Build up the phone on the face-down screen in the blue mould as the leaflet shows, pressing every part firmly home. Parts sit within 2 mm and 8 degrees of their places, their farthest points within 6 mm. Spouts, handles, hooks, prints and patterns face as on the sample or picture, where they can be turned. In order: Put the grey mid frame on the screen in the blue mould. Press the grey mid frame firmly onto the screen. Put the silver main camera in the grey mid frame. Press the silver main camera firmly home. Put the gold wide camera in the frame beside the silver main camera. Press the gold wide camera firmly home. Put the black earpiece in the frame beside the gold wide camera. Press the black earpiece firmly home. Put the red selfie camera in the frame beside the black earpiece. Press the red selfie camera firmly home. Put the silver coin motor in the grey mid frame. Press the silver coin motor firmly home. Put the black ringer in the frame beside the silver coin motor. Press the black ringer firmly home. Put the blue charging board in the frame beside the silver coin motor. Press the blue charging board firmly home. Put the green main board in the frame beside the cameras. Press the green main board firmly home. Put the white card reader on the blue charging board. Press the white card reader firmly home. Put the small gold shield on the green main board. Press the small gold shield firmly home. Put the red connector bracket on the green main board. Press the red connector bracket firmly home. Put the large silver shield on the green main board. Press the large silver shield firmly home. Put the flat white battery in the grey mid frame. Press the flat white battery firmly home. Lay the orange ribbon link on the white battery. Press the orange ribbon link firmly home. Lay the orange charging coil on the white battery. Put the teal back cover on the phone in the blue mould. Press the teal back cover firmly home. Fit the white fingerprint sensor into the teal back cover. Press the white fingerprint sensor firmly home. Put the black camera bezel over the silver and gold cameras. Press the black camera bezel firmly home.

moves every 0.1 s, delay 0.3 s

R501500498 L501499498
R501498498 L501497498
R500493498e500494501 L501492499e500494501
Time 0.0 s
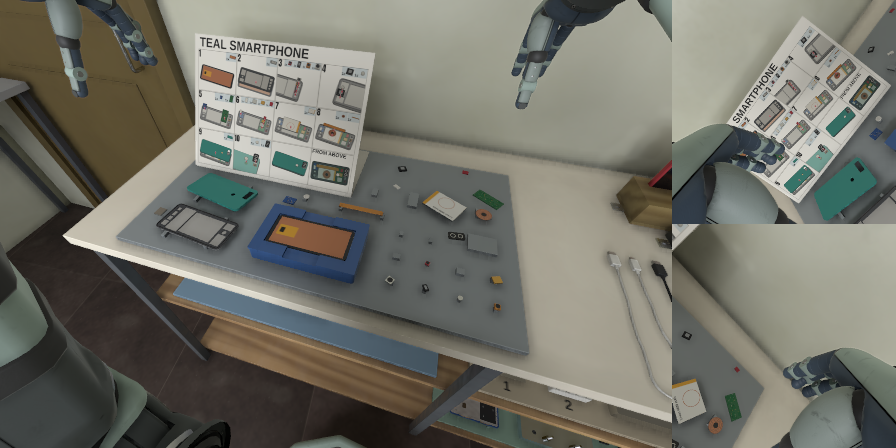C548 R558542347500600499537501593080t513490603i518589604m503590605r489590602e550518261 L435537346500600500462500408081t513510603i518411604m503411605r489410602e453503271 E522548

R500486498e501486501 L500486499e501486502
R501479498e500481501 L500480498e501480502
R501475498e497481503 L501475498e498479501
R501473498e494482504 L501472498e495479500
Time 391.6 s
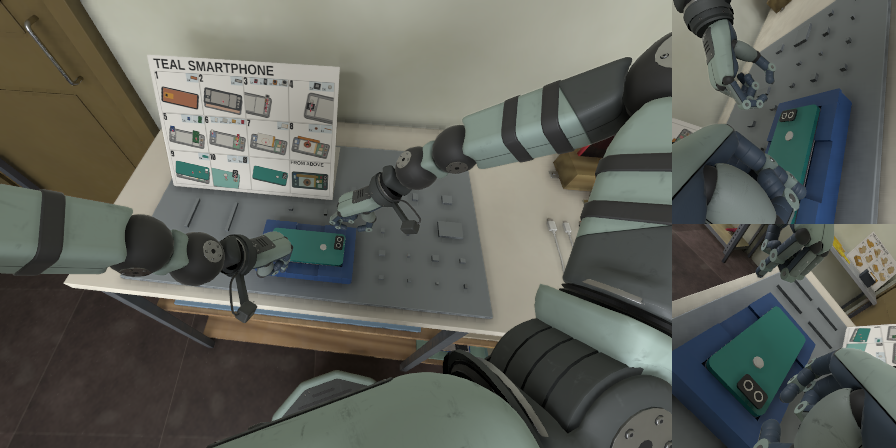C557 R511636333499600494401500511010t515523591i515555592m506537562r492534555e579539312 L476633311503600503429505429000t518463567i515461604m505463562r492466556e416530273 E482557

R522503507502499499500 L536509526508500492500
R514505504 L530512522507500493500
R506503501e504506500 L521513514505500495500
Re503504501 L512512507503500497500
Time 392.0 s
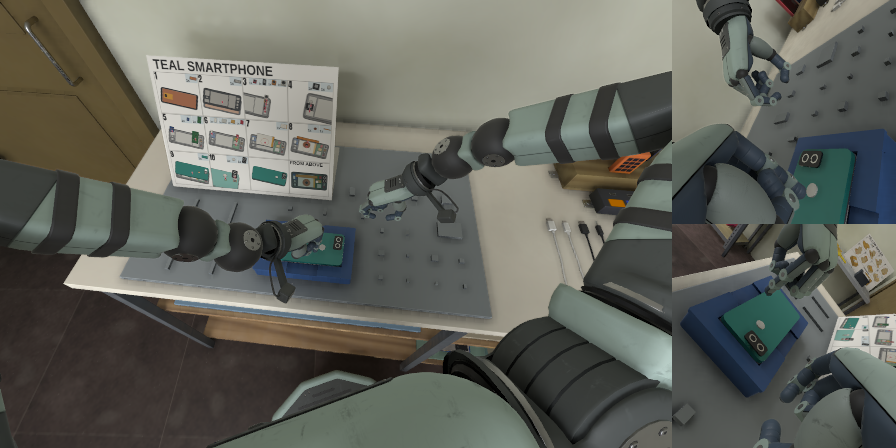C557 R525634339499600499401499510010t515523591i515555592m506537562r492534555e589539305 L492634323514598514431520431000t518463567i515461604m505463562r492466556e421538281 E482557

L505507502502500498500
R499499498
hold
L499499499
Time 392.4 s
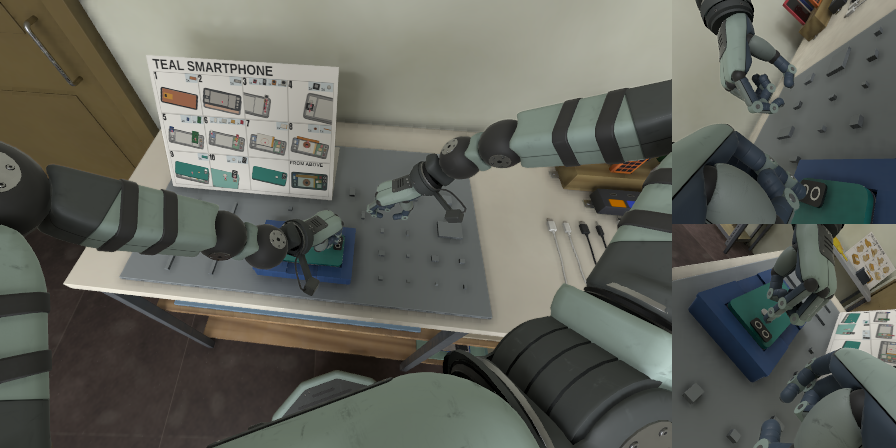C557 R528636340500600499401500510010t515523591i515555592m506537562r492534555e592541304 L501640329520596520432528432000t518463567i515461604m505463562r492466556e427548287 E482557

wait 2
R499499499
R499498499
hold
R499499499
hold
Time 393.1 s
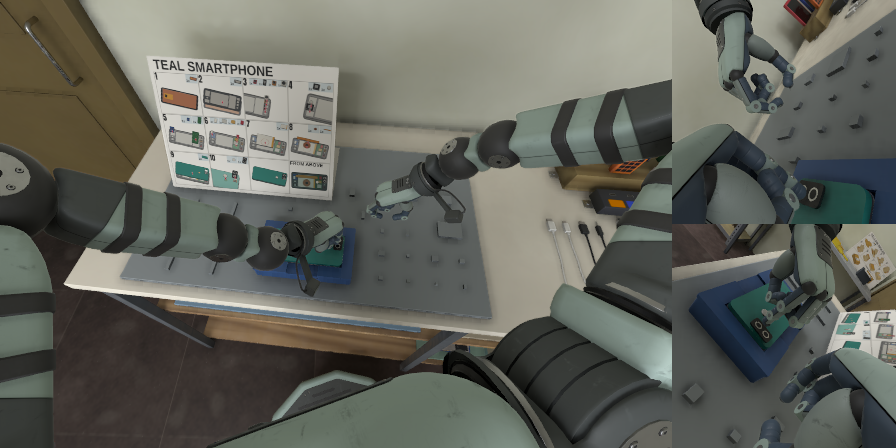C557 R528636340500600499401500510010t515523591i515555592m506537562r492534555e592541304 L501640329521596520432529432000t518463567i515461604m505463562r492466556e427550288 E482557

hold
L499502500
L500504501
L500506500
L499508499
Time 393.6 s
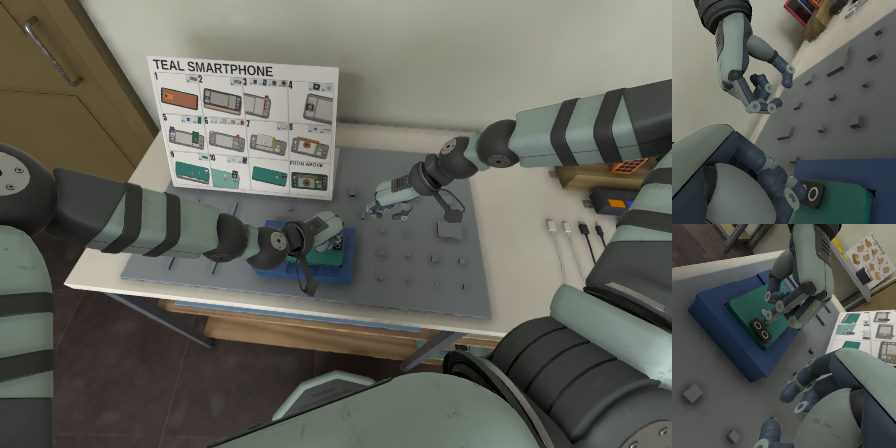C557 R527636340500600499401500510010t515523591i515555592m506537562r492534555e591541304 L501640329521596520432529432000t518463567i515461604m505463562r492466556e427550288 E482557

L499508499
L498510498500500501500
L498512498
L498513498i500498501
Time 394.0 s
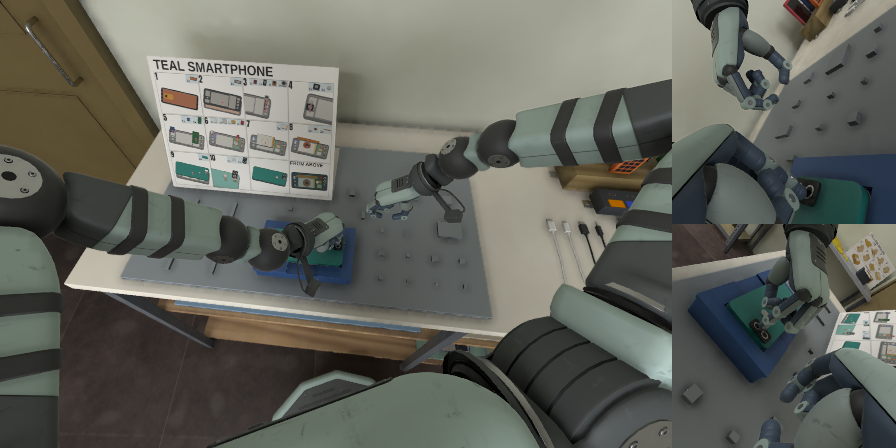C557 R528636340500600499401500510010t515523591i515555592m506537562r492534555e591541304 L501642330522595521433530432000t518463567i515462604m505463562r492466556e427552289 E482557

L498515498
L498516497
L498517497i499497501
Li499496501
